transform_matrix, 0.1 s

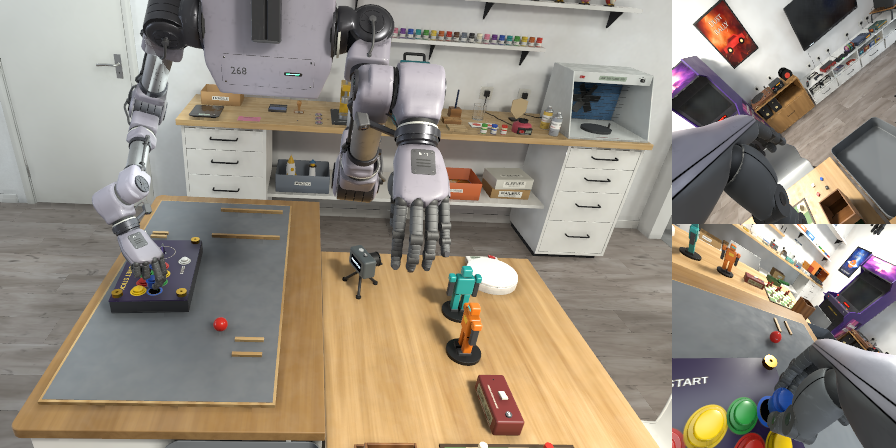R 194 -274 968, 3 3 -100, 62 79 4, 22, tips 15 26 125, 22 63 126, 5 64 125, -12 43 56, -28 40 51. L 589 256 1362, 0 0 -100, -100 0 0, 96, tips 15 12 123, 26 -105 124, 5 -106 125, -16 -106 122, -40 -102 103. Base. Camera 1205 138 1723, -87 3 -48, 0 100 7
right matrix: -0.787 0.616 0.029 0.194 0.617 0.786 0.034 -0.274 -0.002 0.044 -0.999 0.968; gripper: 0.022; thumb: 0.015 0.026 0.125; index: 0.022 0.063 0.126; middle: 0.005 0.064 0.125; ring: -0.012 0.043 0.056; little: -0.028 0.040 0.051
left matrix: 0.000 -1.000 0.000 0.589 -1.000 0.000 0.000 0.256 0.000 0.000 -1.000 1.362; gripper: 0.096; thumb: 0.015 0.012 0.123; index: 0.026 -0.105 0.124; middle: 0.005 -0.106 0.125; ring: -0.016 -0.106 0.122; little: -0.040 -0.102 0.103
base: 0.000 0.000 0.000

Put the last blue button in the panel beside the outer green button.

right matrix: -0.787 0.616 0.022 0.193 0.617 0.787 0.027 -0.274 -0.001 0.034 -0.999 0.961; gripper: 0.008; thumb: 0.016 0.040 0.122; index: 0.021 0.054 0.124; middle: 0.005 0.060 0.123; ring: -0.012 0.042 0.056; little: -0.027 0.039 0.052
